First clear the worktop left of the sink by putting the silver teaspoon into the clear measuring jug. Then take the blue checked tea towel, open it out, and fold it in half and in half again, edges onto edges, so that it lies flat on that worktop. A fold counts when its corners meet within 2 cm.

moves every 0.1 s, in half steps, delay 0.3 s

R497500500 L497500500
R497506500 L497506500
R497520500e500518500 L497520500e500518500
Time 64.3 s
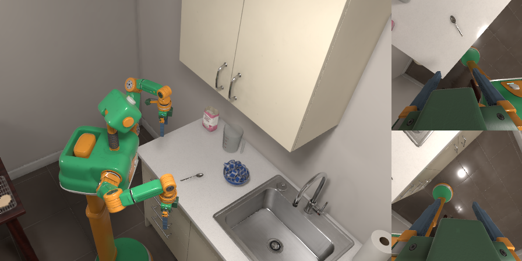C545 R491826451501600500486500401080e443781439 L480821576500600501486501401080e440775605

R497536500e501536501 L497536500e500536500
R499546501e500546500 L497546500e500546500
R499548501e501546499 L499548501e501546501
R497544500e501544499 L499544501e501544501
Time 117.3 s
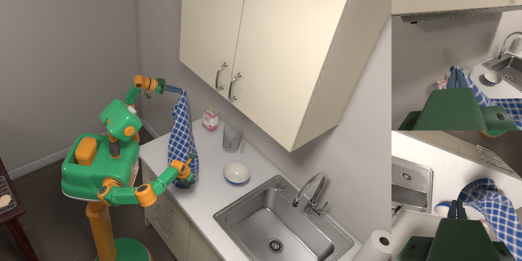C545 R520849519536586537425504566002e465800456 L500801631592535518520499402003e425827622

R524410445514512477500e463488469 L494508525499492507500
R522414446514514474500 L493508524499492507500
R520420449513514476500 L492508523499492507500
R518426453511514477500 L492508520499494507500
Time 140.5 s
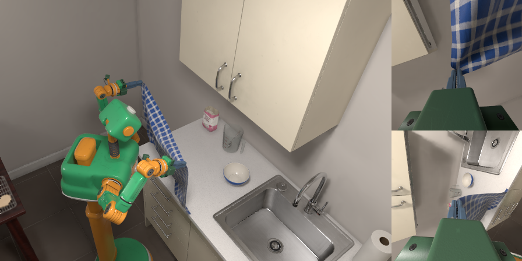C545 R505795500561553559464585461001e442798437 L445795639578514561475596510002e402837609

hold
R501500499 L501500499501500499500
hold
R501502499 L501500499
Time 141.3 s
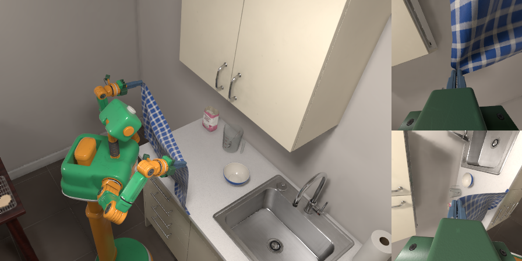C545 R506795500561553559464585461001e442798437 L446795639578514561475596510002e402838609

hold
hold
hold
hold
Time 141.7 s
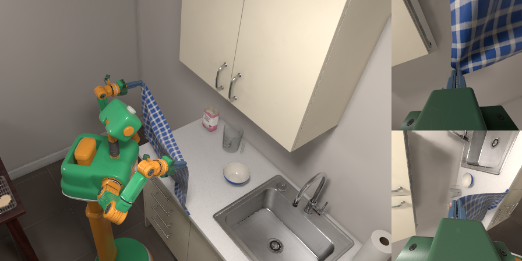C545 R506795500561553559464585461001e442798437 L446795639578514561475596510002e402838609

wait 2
R500498497
R499490496503500497500 L494490497501500499500
R494480494506500494500 L489478494504500496500
R490466490508500489500 L480462492507498490500
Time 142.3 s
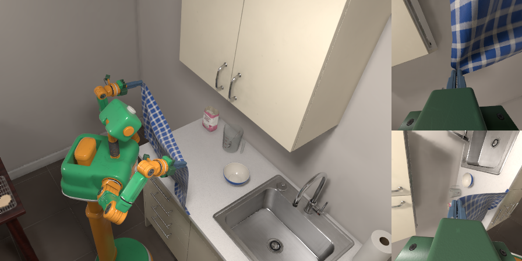C545 R506795500561553559464585461001e442798437 L446795639578514561475596510002e402838609

R489452486511500486500 L470448490510498487500e497478500
R487446484514500486500 L466442489511498486500e501472504
R487448487514500486500 L469444489510498484500
R490460490511500489500 L477458492508500489500
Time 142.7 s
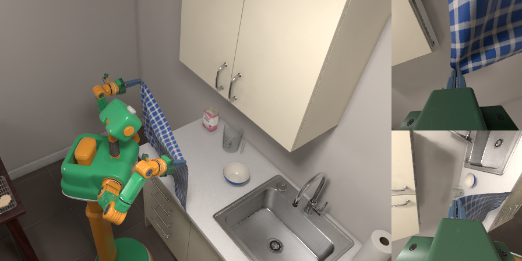C545 R505790499564547561469588465001e440798435 L443790638578509562479597513002e401834608

R496472493507500493500 L486470494506500491500
R499486496504500496500 L494486497
L499496499
hold
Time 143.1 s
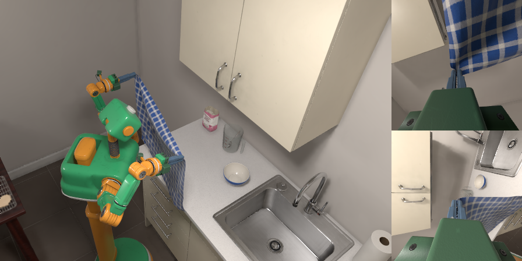C545 R502780496567535565477593473001e439799435 L437779636579498562487597519002e400829608

hold
hold
hold
hold
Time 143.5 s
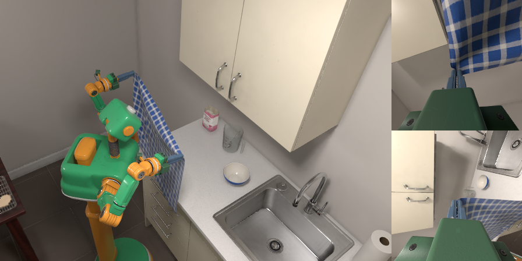C545 R502779496568534565478594474001e438799434 L437778636578497562489597519002e400829608

hold
hold
hold
hold
